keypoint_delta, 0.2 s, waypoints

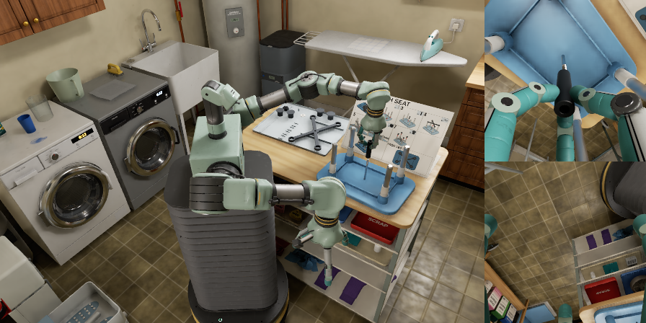R 151 841 597, 0 100 0, 1 0 100, 142, tips 0 -82 147, 71 41 147, -71 41 147. L 445 891 1158, 4 100 6, 83 -7 56, 13, tips 0 14 146, 14 -8 146, -12 -7 146. Base. Camera 1952, -6 63 78, 100 9 0

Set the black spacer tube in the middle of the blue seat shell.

R500500501500499500500500500 L503511504490501490512499505t501486493i479511487m517510490 B500500500
